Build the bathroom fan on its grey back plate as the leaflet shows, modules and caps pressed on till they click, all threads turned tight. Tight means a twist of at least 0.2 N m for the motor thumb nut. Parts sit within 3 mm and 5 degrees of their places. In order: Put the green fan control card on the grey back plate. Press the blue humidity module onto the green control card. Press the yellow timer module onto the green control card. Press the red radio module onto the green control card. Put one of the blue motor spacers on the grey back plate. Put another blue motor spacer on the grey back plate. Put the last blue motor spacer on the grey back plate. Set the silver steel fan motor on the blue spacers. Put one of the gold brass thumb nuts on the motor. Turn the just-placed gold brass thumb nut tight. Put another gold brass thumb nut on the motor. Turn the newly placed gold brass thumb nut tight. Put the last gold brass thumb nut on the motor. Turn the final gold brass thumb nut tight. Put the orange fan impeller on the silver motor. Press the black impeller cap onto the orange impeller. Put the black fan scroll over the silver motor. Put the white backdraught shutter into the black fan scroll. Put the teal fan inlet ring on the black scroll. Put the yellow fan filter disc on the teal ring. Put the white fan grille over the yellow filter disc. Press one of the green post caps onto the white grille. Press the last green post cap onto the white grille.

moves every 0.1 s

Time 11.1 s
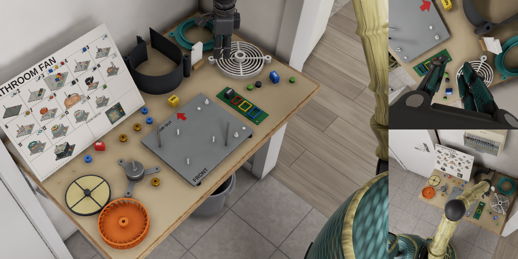C553 R521745508501600500492500600034e572602439

R512541485500466500500
R513541485500466501500
R512541485500467501500
R511538487501471500500
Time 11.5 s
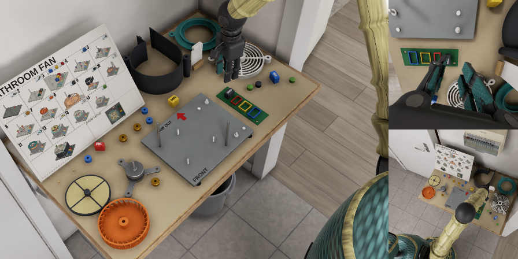C553 R526763502500600500444500583034e579608451

R508535489501475500500
R505527492500484500500
R504517496500492500500
R502508498
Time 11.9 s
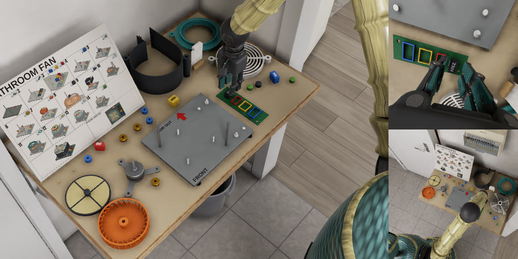C553 R529774499500600501428500569034e579614457

R500502499
R499499499
hold
hold
hold
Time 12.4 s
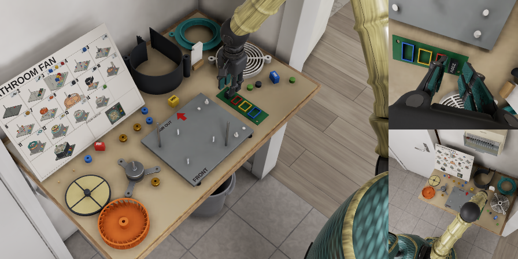C553 R528774499500600501428500569034e579614458

R501505500
R501511500499500501500
R501514500
R501513500
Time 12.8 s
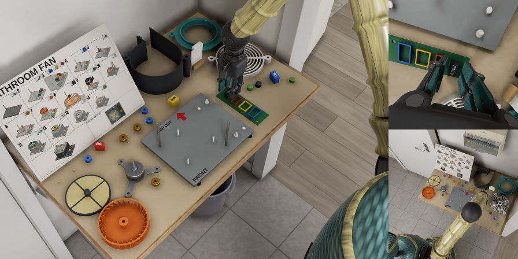C553 R529778499499600500428500569034e578617460

R500507499
hold
R500499499
R500500500500500500466
